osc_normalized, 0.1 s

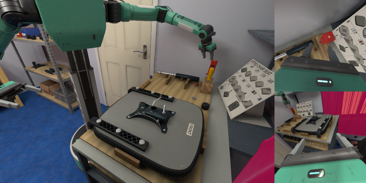R 292 -316 229, 63 73 -26, 76 -65 -1, 110. L 504 806 260, 8 47 -88, 98 -18 0, 54. Base. Camera 947 -195 523, -70 51 -51, 59 80 -1

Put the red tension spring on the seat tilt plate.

[0.000, 0.000, 0.000, 0.000, 0.000, 0.000, -1.00, -0.025, -0.032, -0.106, 0.026, -0.006, -0.091, 0.02, 0.000, 0.000, 0.000]
